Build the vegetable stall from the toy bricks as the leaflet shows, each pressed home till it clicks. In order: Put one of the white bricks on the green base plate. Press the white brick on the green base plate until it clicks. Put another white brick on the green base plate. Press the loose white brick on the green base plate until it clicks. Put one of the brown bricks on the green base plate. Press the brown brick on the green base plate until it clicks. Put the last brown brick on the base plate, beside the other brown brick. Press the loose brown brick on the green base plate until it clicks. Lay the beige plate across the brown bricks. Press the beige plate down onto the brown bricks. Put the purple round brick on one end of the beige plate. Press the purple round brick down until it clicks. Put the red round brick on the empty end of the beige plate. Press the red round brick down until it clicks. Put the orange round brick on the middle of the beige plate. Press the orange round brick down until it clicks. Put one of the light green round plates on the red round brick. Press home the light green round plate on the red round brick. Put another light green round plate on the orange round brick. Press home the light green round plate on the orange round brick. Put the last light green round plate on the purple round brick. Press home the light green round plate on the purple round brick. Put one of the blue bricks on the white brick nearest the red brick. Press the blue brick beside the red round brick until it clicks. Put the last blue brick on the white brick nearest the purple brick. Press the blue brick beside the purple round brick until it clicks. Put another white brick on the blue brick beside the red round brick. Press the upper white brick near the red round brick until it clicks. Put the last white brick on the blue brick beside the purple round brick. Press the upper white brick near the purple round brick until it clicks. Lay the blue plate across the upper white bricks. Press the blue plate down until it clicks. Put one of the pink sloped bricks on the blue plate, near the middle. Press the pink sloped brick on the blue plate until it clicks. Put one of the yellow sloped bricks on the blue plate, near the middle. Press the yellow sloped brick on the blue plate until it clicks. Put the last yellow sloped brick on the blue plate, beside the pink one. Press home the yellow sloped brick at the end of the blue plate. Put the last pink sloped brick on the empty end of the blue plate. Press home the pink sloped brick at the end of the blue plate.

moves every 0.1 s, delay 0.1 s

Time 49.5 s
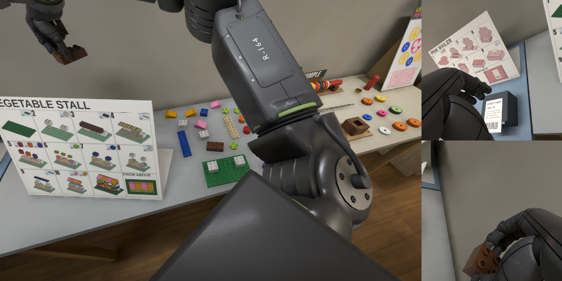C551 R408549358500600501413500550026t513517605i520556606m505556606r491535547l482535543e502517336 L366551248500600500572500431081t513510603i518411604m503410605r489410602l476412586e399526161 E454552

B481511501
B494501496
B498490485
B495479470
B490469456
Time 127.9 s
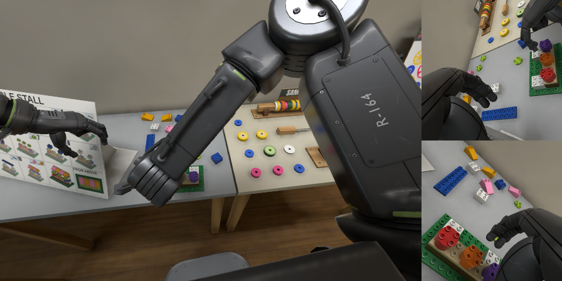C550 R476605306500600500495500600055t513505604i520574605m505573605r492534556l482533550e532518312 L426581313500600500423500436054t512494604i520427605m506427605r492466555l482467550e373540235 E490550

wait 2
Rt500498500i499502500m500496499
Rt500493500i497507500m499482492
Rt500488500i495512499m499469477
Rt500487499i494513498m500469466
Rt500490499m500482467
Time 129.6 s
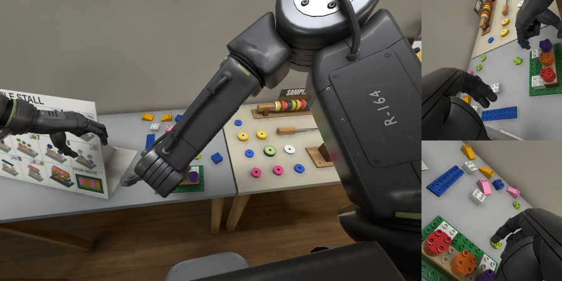C550 R478606314500600500495500600039t513503599i513573599m505537563r492534556l482533550e537516312 L426581313500600500423500436054t512494604i520427605m506427605r492466555l482467550e373540235 E490550

R525509569t500506497i500498501m500500499r500500499l500500499e546523518
R527509572t499501497i500501499m500499500r499500500l500499500e549532518
R528510574t500500499
R528510575
R528510575e532527508
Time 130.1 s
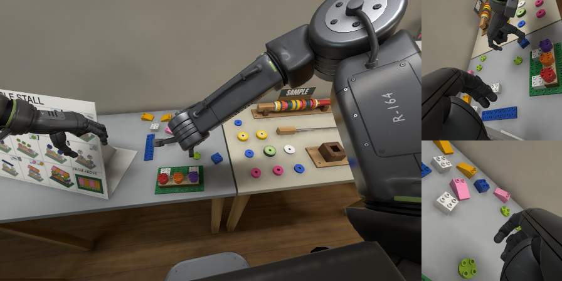C550 R487609341500600499495501600036t512506595i513573596m505536562r491534555l482532550e554526318 L426581313500600500423500436054t512494604i520427605m506427605r492466555l482467550e373540234 E490550

R528510575m500501500r501500500l500501500e525531508
R528510575e519530507
R528511575501499500500e511528506
R527512574
R525516567e500534506
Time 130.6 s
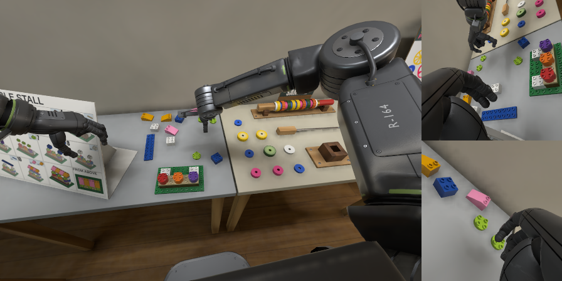C550 R497614371500600499494501600037t513505595i513574596m505537563r492534556l482533550e561536321 L426581313500600500423500436054t512494604i520427605m506427605r492466555l482467550e373540234 E490550

R521520557e496537506
R515524539
R509525523
R504519509
hold
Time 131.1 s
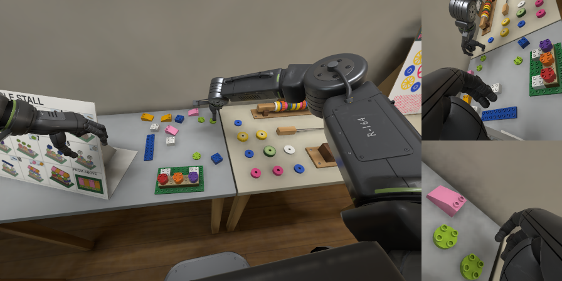C550 R504622389500600499494501600037t513505595i513574596m505537563r492534556l482533550e560548322 L426581313500600500423500436054t512494604i520427605m506427605r492466555l482467550e373540234 E490550

hold
hold
hold
R501504499t500502498i500497497
R501509499t500505496i500495496
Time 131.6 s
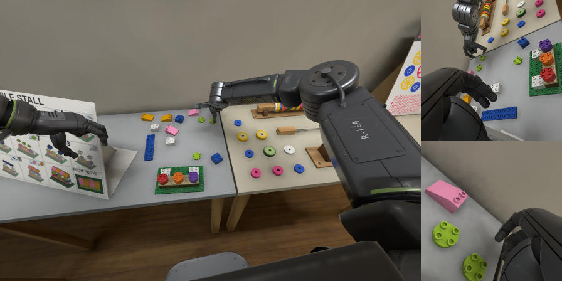C550 R504625389500600500494500600037t513506595i513573595m505537563r492534556l482533550e559549322 L426581313500600500423500436054t512494604i520427605m506427605r492466555l482467550e373540234 E490550

R501515499i500495496
R500518499t500503498i500499499
R500517499t500503500i500496499m500500499r500500499l500500499
R500514499t500500499i500499500m500499500r499500500
R501510499t500500499
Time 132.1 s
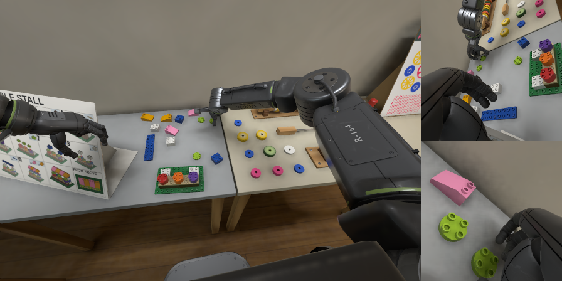C550 R503631389500600500494500600028t513511591i513567591m505537562r492534555l482533550e558553322 L426581313500600500423500436054t512494604i520427605m506427605r492466555l482467550e373540234 E490550

R501508499
Rl501500501
Rm500501500
hold
hold
Rt501505500i501495500
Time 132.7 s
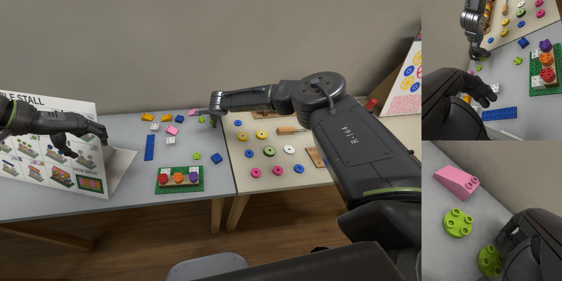C550 R503632390500600500494500600029t513511590i513568591m505537562r491534556l482533550e558555323 L426581313500600500423500436054t512494604i520427605m506427605r492466555l482467550e373540235 E490550

hold
hold
R501502499i500495501
Rt500503500
Ri500496501
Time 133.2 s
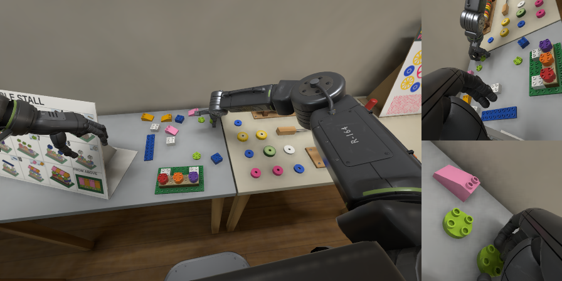C550 R503632390500600500494500600022t513515590i514562591m505537563r491534556l482533550e558555323 L426581313500600500423500436054t512494604i520427605m506427605r492466555l482467550e373540235 E490550

Rt500502500i500495501
Rt501502500
Rt501502500i500498500
Rt500503499i500498499m500500499r500500499l500500499
Rt500507498i501494498m500500497r500500497l500500498
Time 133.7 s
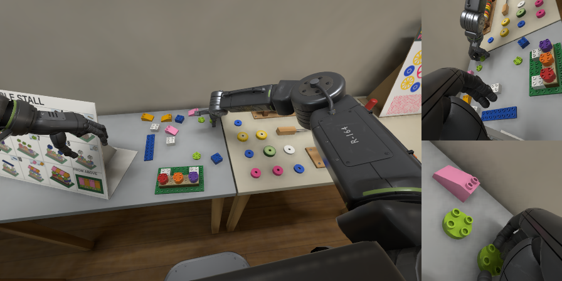C550 R503633390500600500494500600018t514518590i514559591m505537562r491534556l482533550e558555323 L426581313500600500423500436054t512494604i520427605m506427605r492466555l482467550e373540235 E490550

Rt500509498i501491497
Rm500500497l501500498
Rt501510498i502490497m500500497r500500498l501500498
Rr500500498
Ri502489497m500500497r500500498l500500498
Rr500500498l500500498
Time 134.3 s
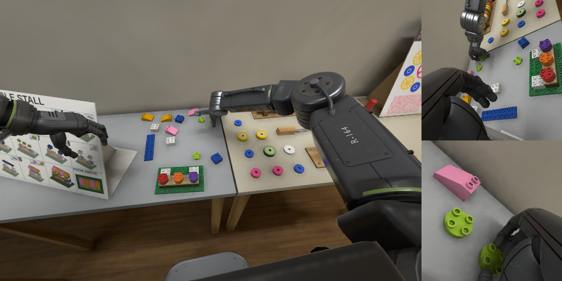C550 R503633390500600500494500600016t514519590i515559591m505537557r491534552l482533547e558555323 L426581313500600500423500436054t512494604i520427605m506427605r492466555l482467550e373540235 E490550

hold
Rm500500498r500501498l500501498
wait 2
R501490499m500501498r500501498l500501499
R501476498e504483500 Le500499500
R499457494e508472499
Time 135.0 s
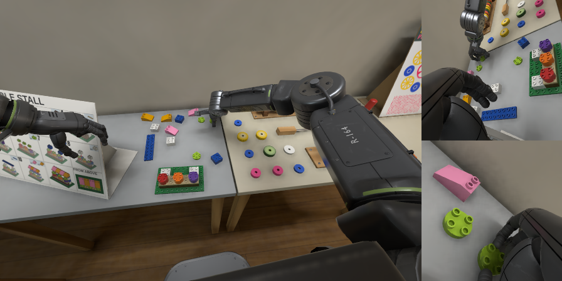C550 R503632389500600500494500600016t514519591i515558591m505538553r492535548l482535544e558553322 L426581313500600500423500436054t512494604i520427605m506427605r492466555l482467550e373540234 E490550

R495445487e510464497
R487444472e509463496
R479450458e507463494
R472465444e500469495
R467479434500501500500e493476496
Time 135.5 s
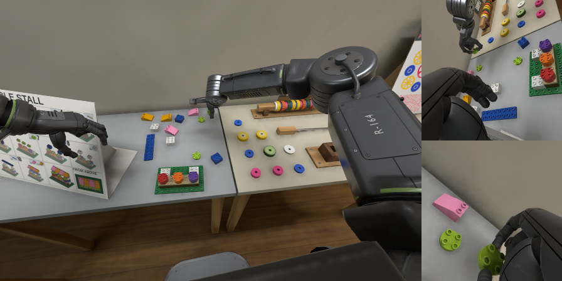C550 R500614383500600500494500600017t514519591i515558591m505538553r492535547l482535543e561541321 L426581313500600500423500436054t512494604i520427605m506427605r492466555l482467550e373539234 E490550

R465490429e485483498
R463496427e479488499
R463498426e473492500
R463500426e466492499
R463500426e461494498
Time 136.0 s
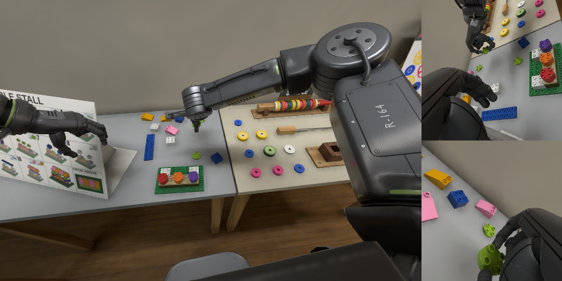C550 R485609354500600501495499600017t514519591i515558592m505538553r492535547l482535543e554533320 L426581313500600500423500436054t512494604i520427605m506427605r492466555l482467550e373539234 E490550

R463500426e451486493
R462500426e442477486
R464502427e439480483
R467507433e448502489
R472513442e457518494
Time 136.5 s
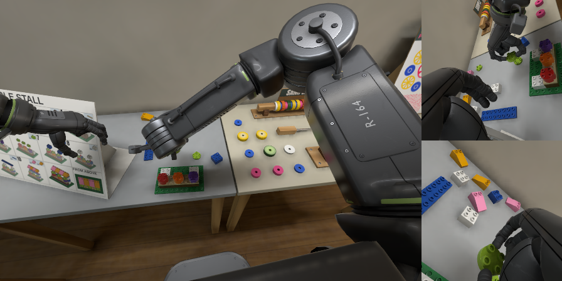C550 R470609326500600501495499600017t514519591i515558592m505538553r492535547l482535543e533527316 L426581313500600500423500436054t512494604i520427605m506427605r492466555l482467550e373539235 E490550

R481518459
R489520475
R495516487
R499510494
hold
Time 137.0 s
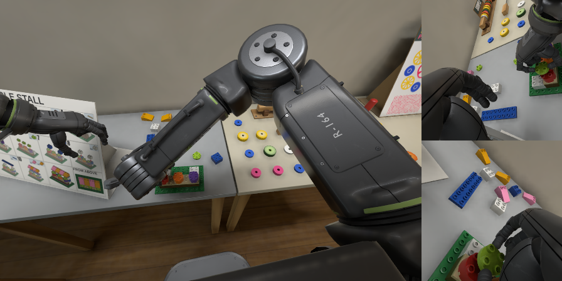C550 R463615313500600500495500600017t514519591i515558592m505538553r492535547l482535543e525534316 L426581313500600500423500436054t512494604i520427605m506427605r492466555l482467550e373539235 E490550

hold
hold
hold
R501502500499500499500
R501504500499500498500
R501505500
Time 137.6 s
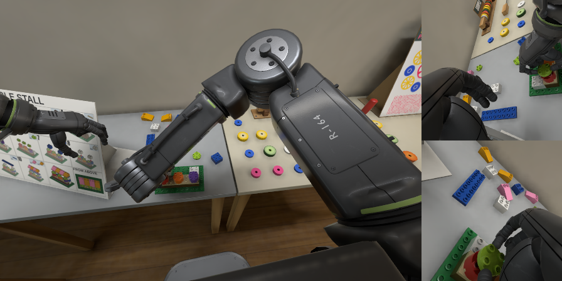C550 R463617313500600500495500600017t514519591i515558592m505538553r492535547l482535543e525535316 L426581313500600500423500436054t512494604i520427605m506427605r492466555l482467550e373539235 E490550

R501504500
R501504500
R501504499
R501504499
R501503499
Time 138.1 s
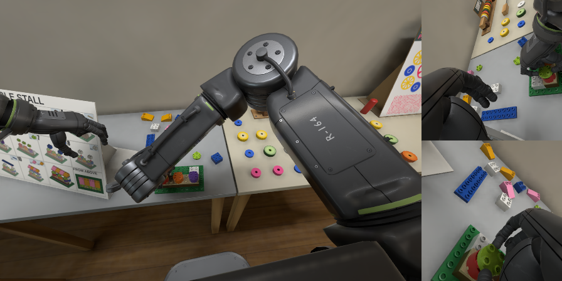C550 R463618313502600499495501600017t514519591i515558591m505538553r492535547l482535543e524536316 L426581313500600500423500436054t512494604i520427605m506427605r492466555l482467550e373539235 E490550

R501503499
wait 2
R501500499t501507498i501492497r500501499
R501497499t500502499i500497499r500501500
R501492499t500499500i500501500r500499500
R501487499t500498500i500501500r500499500
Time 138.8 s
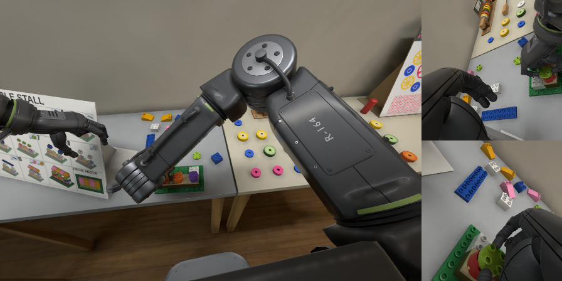C550 R463619313502600499495501600017t514519591i514559591m505538553r492536547l482535543e524536316 L426581313500600500423500436054t512494604i520427605m506427605r492466555l482467550e373539235 E490550

R501482499t499497500i500501500e503487498
R501480498t500497500i500503500r500500501e503484497
R502482490t498493500i499509500m500499504r500499503l500500501e497481493
R502486481t499488505i498513505m500500505l501498503e493482491
R502493475500500501500t499488508i498514508m500500505r500499506l500499503e488485490
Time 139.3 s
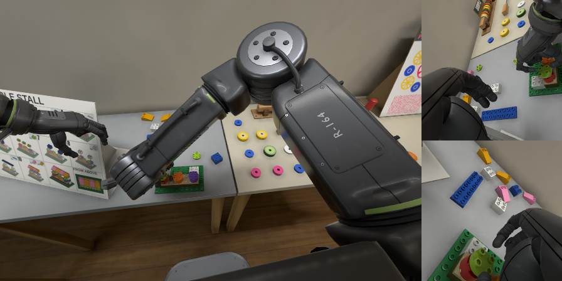C550 R463613312502600499495501600023t513515591i514563592m505538553r492535548l481535543e525532315 L426581313500600500423500436054t512494604i520427605m506427605r492466555l482467550e373539235 E490550

R502499474t500491507m500500505l501499504e486490490
R502506480m500499504l500499503
R502509487m500499504r500500502l500499503
R502511493t500499501l500499502
R501512497r500500501
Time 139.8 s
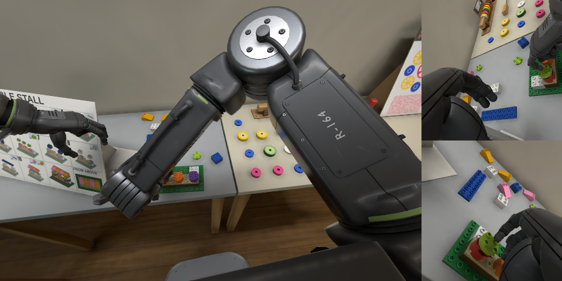C550 R464612304501600500495501600042t513502599i512577600m505537561r492534554l482533549e520528312 L426581313500600500423500436054t512494604i520427605m506427605r492466555l482467550e373539235 E490550

R501512499
R501512499
R501514499i501500501
R501515499i501500502
R501515500499500500500
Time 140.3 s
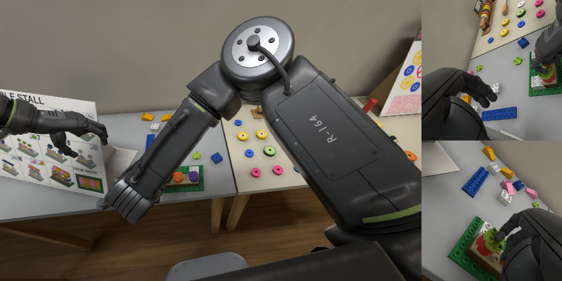C550 R463616304500600501495499600043t513502599i512577598m505537562r492534555l482532550e518531312 L426581314500600500423500436054t512494604i520427605m506427605r492466555l482467550e373539235 E490550

R502513500
R502506500i502500504
R502498500
R501490500
R501484500496500500500i502500503e510487501
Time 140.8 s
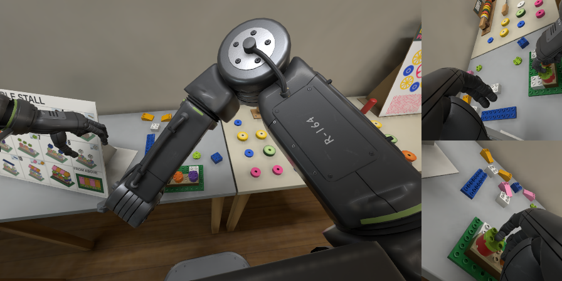C550 R463615304500600503495497600042t513502599i512577600m505537562r492534555l482532550e518530312 L426581314500600500423500436054t512494604i520427605m506427605r492466555l482467550e373539236 E490550

R501485500
R501488498i500500499
Ri499500498
Ri499500498
R501499500
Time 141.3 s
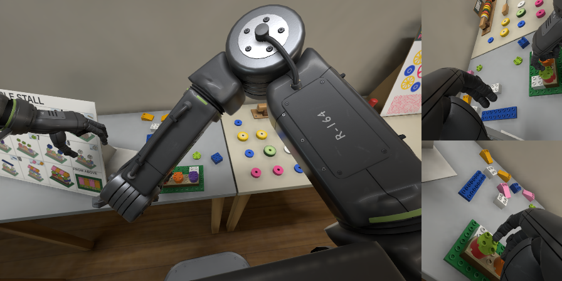C550 R464612303500600500495500600043t513502599i513577601m505537562r492534555l482532550e520527311 L426581313500600500423500436054t512494604i520427605m506427605r492466555l482467550e373539235 E490550

hold
hold
hold
R504491503500498500500t500503496i500497497
R508483510500494500500t500505500i500495500e521495507
R516481522500487500500t500501499i500498498
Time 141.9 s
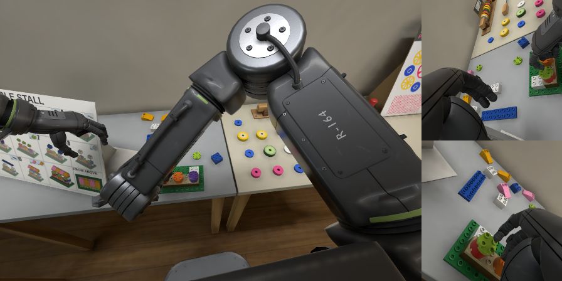C550 R464610304500600500494500600040t513503598i513575599m505537562r492534555l482532550e523526312 L426581313500600500423500436054t512494604i520427605m506427605r492466555l482467550e373539235 E490550

R524484535500480500500t500502501i500498500e555487513
R531489546500473500500t500507499i500494499m500500498r500500498l500501499e567487512
R535493553500469500500t500501499i500501500m499500500r500501500l500501500e580498513
R538497556501467500500t500504500i500496500m500500499r500500499l500500499e586510512
R539503557501466501500t500496498i500503498m500500501r500500501l501500501e583517507
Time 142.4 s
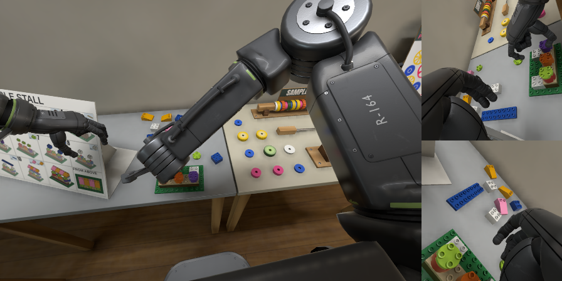C550 R472605317500600499468501595032t513509598i513570598m505537561r492534554l482533549e542523316 L426581313500600500423500436054t512494604i520427605m506427605r492466555l482467550e373539235 E490550

R538514555501468501500t500499500i500499499e568519502
R534526550501470501500t500505500i500495499m500500498r500500498l500500499
R526537538501477500500t500498498i500502499m500500501r500500501l500500501
R518542525501485500500m500500501r500500501
R511540513501492500500l500500501
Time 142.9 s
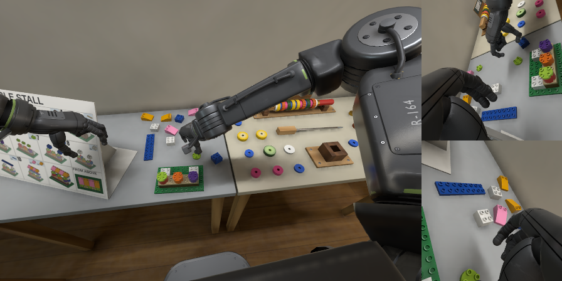C550 R486613339500600499431500572032t513508596i513570597m505537562r492534555l482533550e568532318 L426581313500600500423500436054t512494604i520427605m506427605r492466555l482467550e373539234 E490550

R506533505
R503521501
hold
hold
hold
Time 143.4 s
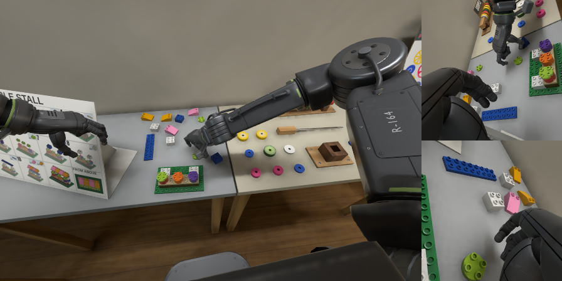C550 R488624341500600500427500569037t513505595i513573596m505537563r492534556l482533550e568539320 L426581313500600500423500436054t512494604i520427605m506427605r492466555l482467550e373539234 E490550

hold
R500507500500499500500t500503498i500498497
R500515500t500505496i500495495e494510503
R500521500t500505496
R501523499t500504497i500496498
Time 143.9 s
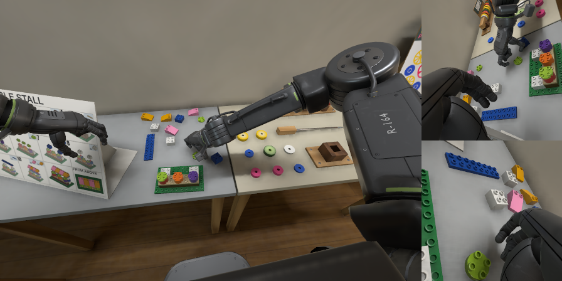C550 R487628341500600500427500568031t513509592i513569592m505537563r492534556l482533550e567542321 L426581313500600500423500436054t512494604i520427605m506427605r492466555l482467550e373539234 E490550

R501518499t500504499i500496500
R501513499t501505500i501495500
Rt501505500i501495500
Ri501495500
Rt501503500i501495500
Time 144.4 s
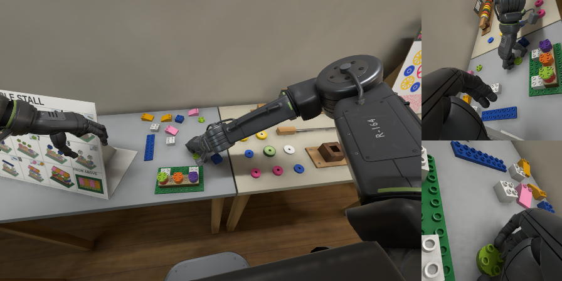C550 R487632341500600500427500568023t513514591i514564591m505537563r492534556l482533550e567546321 L426581313500600500423500436054t512494604i520427605m506427605r492466555l482467550e373540235 E490550

Ri500495500
Rt500502500i500496501
Rt500503500i500496501
Ri500496501
Rt500501500i500498500
